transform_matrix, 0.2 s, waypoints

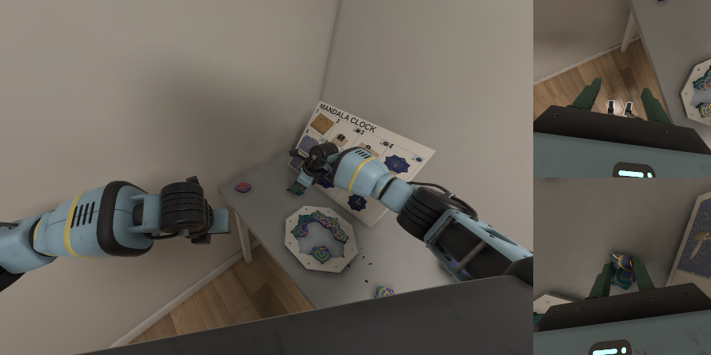R 631 -202 19, 20 29 -94, 83 -55 0, 37. L 419 90 133, 32 -4 -95, -10 -99 1, 71. Base. Head -9 46. Camera 148 -12 594, 69 -11 -72, -15 -99 0
right matrix: 0.518 0.833 0.195 0.631 0.779 -0.553 0.295 -0.202 0.353 0.000 -0.935 0.019; gripper: 0.037
left matrix: 0.942 -0.104 0.320 0.419 -0.096 -0.995 -0.040 0.090 0.322 0.007 -0.947 0.133; gripper: 0.071
base: 0.000 0.000 0.000
head: -0.151 0.799

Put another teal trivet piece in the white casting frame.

right matrix: 0.524 0.828 0.198 0.630 0.775 -0.561 0.293 -0.202 0.353 0.000 -0.935 0.036; gripper: 0.029
head: -0.154 0.798
